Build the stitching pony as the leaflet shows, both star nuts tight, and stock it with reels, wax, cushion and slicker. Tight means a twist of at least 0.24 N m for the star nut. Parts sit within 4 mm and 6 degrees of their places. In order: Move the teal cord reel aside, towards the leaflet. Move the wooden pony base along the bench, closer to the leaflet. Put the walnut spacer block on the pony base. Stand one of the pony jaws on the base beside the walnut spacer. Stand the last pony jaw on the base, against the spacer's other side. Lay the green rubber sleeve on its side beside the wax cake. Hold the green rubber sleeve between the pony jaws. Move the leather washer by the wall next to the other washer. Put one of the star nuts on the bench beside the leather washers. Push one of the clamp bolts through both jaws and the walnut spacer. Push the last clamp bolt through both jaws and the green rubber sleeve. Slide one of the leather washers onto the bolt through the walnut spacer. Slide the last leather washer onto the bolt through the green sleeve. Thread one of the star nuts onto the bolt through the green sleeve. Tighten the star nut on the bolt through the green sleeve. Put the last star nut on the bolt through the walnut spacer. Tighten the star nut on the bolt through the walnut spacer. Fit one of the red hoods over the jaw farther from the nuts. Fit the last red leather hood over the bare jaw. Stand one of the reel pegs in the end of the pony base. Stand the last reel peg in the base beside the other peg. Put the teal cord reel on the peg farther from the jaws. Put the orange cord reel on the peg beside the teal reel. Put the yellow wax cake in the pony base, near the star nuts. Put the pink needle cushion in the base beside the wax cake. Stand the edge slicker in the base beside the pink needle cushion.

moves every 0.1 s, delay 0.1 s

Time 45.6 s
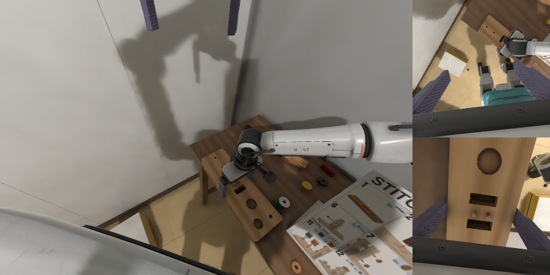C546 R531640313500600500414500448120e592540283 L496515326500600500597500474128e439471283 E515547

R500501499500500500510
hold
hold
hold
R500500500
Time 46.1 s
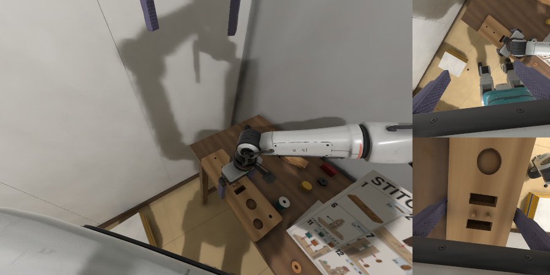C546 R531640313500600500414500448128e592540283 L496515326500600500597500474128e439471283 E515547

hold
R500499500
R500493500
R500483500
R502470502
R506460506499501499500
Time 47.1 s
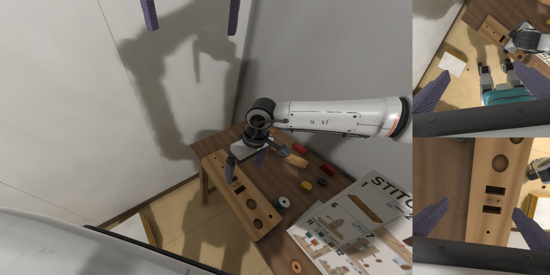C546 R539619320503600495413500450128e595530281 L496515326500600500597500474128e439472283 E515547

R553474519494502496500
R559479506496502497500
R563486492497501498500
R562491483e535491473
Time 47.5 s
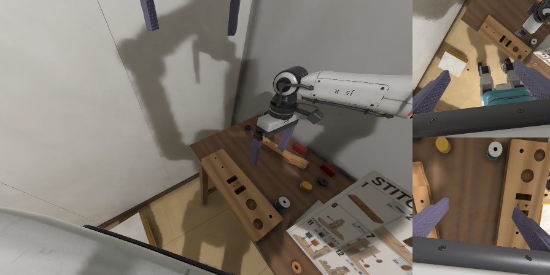C546 R563608328507599486412499453128e600527277 L496515326500600500597500474128e439471283 E515547

R561493477499500499500e536491468
R560494475
R560495474
R560495474499501499500
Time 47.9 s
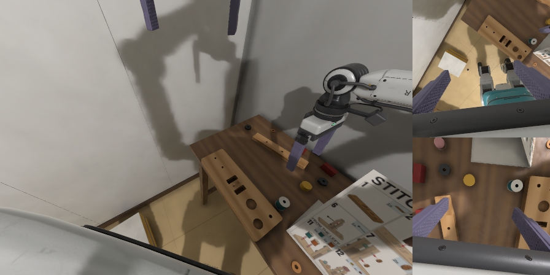C546 R590604319508598484412499453128e616524263 L496515326500600500597500474128e439472283 E515547

R559495474
R559495474499500499500
R558496471e518501464
R557497467e516501463
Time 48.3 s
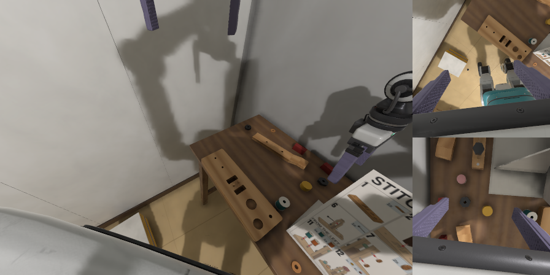C546 R616602308508598484411499453128e628525246 L496515326500600500597500474128e439472283 E515547

R553499462499501499500
R549502457498501499500
R544504453
R539506449498500498500
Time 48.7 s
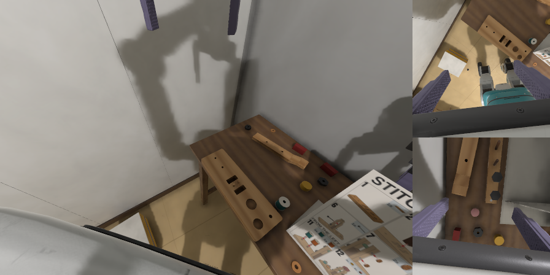C546 R640602291508598482411499454128e635527228 L496515326500600500597500474128e439472283 E515547

R536508446
R535508445498501499500
R534508445498501499500
R534508445
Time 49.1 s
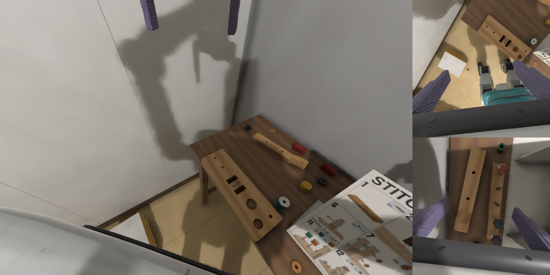C546 R657605268510598481411500454128e637534207 L496515326500600500597500474128e439472283 E515547

R534508445498500499500
R534508445498501499500
R534508444498501499500e489517469
R534509446498500499500e489517474
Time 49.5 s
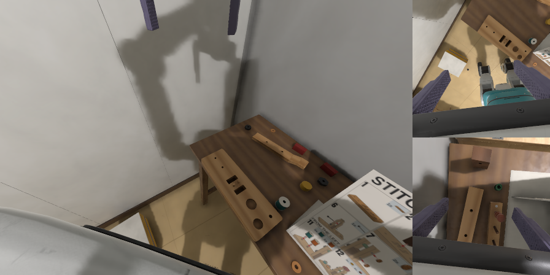C546 R672609243510597479411500455128e634542189 L496515326500600500597500474128e439472283 E515547

R530513453498500499500
R524517461498501498500
R514517478
R505514494
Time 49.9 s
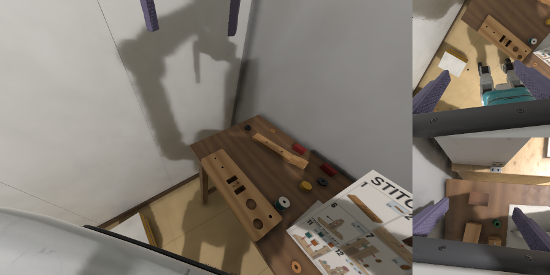C546 R685615222511597477410500456128e629548180 L496515326500600500597500474128e439472283 E515547

R501508500
hold
hold
R499500500500500500460
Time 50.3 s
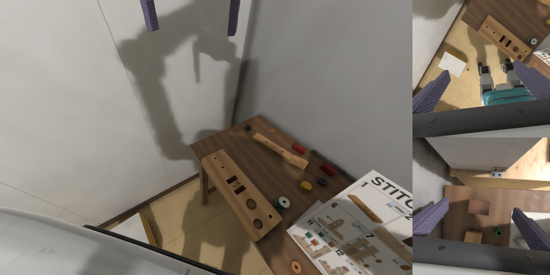C546 R686619220512596476410500456128e629547179 L496515326500600500597500474128e439472283 E515547

R500500500500500500460
R500500500500500500460
hold
R500500501500500500460
R500500500500500500466
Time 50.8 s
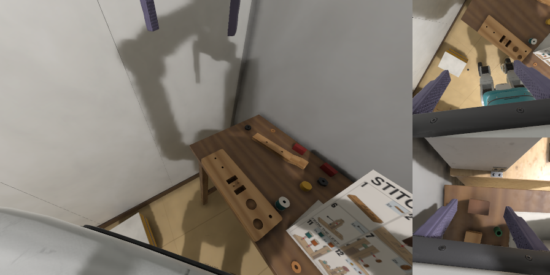C546 R686619220512596476410500456083e629547179 L496515326500600500597500474128e439472283 E515547

R500500500
hold
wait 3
R501503501
R502508501501501500500
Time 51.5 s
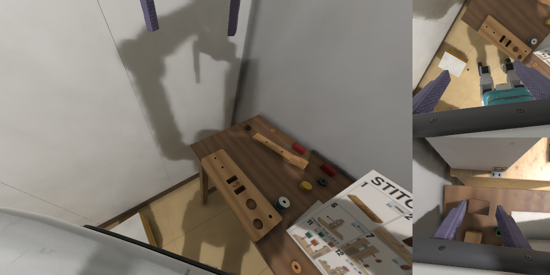C546 R686619220512596476410500456060e629547179 L496515326500600500597500474128e439472283 E515547

R502514500
R501519500
R500517500
R500511500
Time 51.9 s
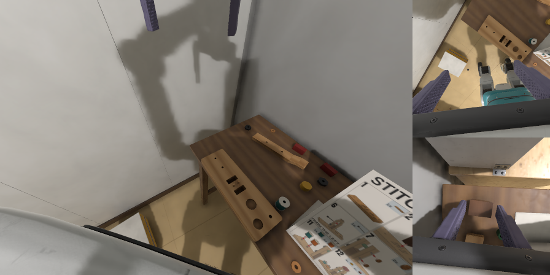C546 R687625220511597477410500457060e630547181 L496515326500600500597500474128e439472283 E515547

R500505500
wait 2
R500500500500500500460
R500500500500500500460
R500500500500500500460
hold
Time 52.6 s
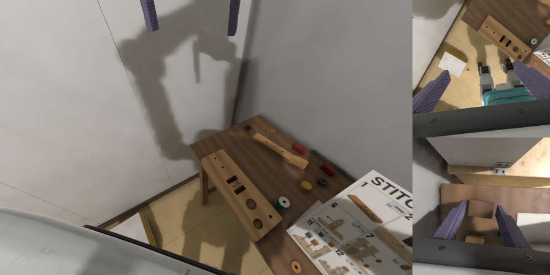C546 R687627221512597477410501457060e630546181 L496515326500600500597500474128e439472283 E515547

R500500500500500500460
R500500500500500500490
R500499500500500500490
R500494500500500500490
R499487501e499504498
